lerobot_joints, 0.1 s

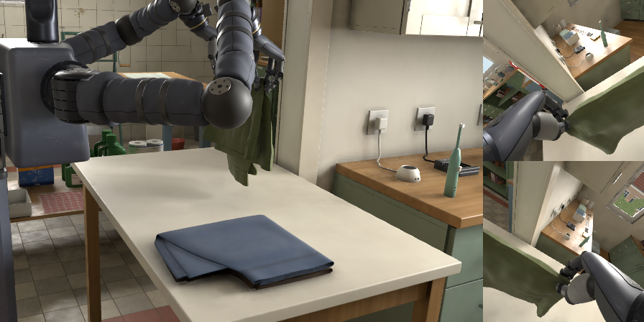R joints 93 58 -54 113 78 -99 57, 502 -249 320, 1 14 -99, 100 -8 0, 3, tips 16 40 124, 22 58 126, 4 58 125, -13 51 122, -27 54 109. L joints 108 16 -75 97 73 -100 77, 520 -14 322, 1 -2 -100, -100 1 -1, 0, tips 15 -43 124, 23 -56 127, 4 -60 124, -13 -51 122, -27 -52 110. Torso joints 610. Base. Camera -237 -1319 502, 52 81 -28, 85 -53 5
{"right_j1.pos": 93.0, "right_j2.pos": 57.9, "right_j3.pos": -53.9, "right_j4.pos": 113.1, "right_j5.pos": 78.4, "right_j6.pos": -99.3, "right_j7.pos": 57.1, "right_grip.pos": 3, "right_thumb_x.pos": 16.3, "right_thumb_y.pos": 40.3, "right_thumb_z.pos": 123.6, "right_index_x.pos": 21.9, "right_index_y.pos": 58.1, "right_index_z.pos": 126.0, "right_middle_x.pos": 4.4, "right_middle_y.pos": 57.6, "right_middle_z.pos": 125.1, "right_ring_x.pos": -12.8, "right_ring_y.pos": 51.4, "right_ring_z.pos": 122.0, "right_little_x.pos": -27.4, "right_little_y.pos": 53.6, "right_little_z.pos": 109.2, "left_j1.pos": 108.4, "left_j2.pos": 16.1, "left_j3.pos": -74.9, "left_j4.pos": 96.8, "left_j5.pos": 72.5, "left_j6.pos": -100.0, "left_j7.pos": 76.8, "left_grip.pos": 0, "left_thumb_x.pos": 14.8, "left_thumb_y.pos": -42.7, "left_thumb_z.pos": 124.1, "left_index_x.pos": 23.1, "left_index_y.pos": -55.7, "left_index_z.pos": 127.0, "left_middle_x.pos": 3.7, "left_middle_y.pos": -59.6, "left_middle_z.pos": 124.4, "left_ring_x.pos": -12.5, "left_ring_y.pos": -51.0, "left_ring_z.pos": 121.7, "left_little_x.pos": -27.2, "left_little_y.pos": -52.5, "left_little_z.pos": 109.6, "t1.pos": 610.1, "forward.pos": 0.0, "left.pos": 0.0, "turn_left.pos": 0.0}

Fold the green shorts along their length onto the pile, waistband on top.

{"right_j1.pos": 93.0, "right_j2.pos": 57.9, "right_j3.pos": -53.9, "right_j4.pos": 113.1, "right_j5.pos": 78.4, "right_j6.pos": -99.3, "right_j7.pos": 57.2, "right_grip.pos": 0, "right_thumb_x.pos": 16.9, "right_thumb_y.pos": 54.1, "right_thumb_z.pos": 118.2, "right_index_x.pos": 20.5, "right_index_y.pos": 47.6, "right_index_z.pos": 122.3, "right_middle_x.pos": 3.9, "right_middle_y.pos": 53.4, "right_middle_z.pos": 123.2, "right_ring_x.pos": -12.8, "right_ring_y.pos": 51.2, "right_ring_z.pos": 122.0, "right_little_x.pos": -27.2, "right_little_y.pos": 54.3, "right_little_z.pos": 109.2, "left_j1.pos": 108.4, "left_j2.pos": 16.1, "left_j3.pos": -74.8, "left_j4.pos": 96.7, "left_j5.pos": 72.5, "left_j6.pos": -100.1, "left_j7.pos": 76.7, "left_grip.pos": 0, "left_thumb_x.pos": 16.6, "left_thumb_y.pos": -59.2, "left_thumb_z.pos": 117.4, "left_index_x.pos": 20.3, "left_index_y.pos": -40.8, "left_index_z.pos": 121.6, "left_middle_x.pos": 3.8, "left_middle_y.pos": -58.6, "left_middle_z.pos": 123.9, "left_ring_x.pos": -12.5, "left_ring_y.pos": -51.0, "left_ring_z.pos": 121.7, "left_little_x.pos": -27.2, "left_little_y.pos": -52.4, "left_little_z.pos": 109.6, "t1.pos": 610.2, "forward.pos": 0.0, "left.pos": 0.0, "turn_left.pos": 0.0}
